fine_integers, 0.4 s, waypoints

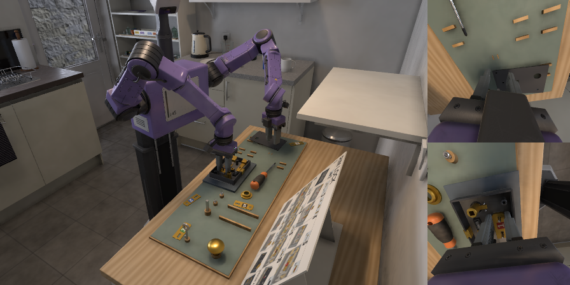R 395 -44 42, 0 0 -100, -98 -21 0, 26. L 445 231 73, 2 7 -100, -97 25 0, 37. Base. Camera 983 -720 679, -59 63 -50, 74 67 -3
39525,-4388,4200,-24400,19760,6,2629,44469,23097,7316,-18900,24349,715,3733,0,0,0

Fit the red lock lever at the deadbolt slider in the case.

39506,-4474,4137,-24306,19862,3,4129,44457,23092,7327,-18899,24348,713,3733,10,0,-1
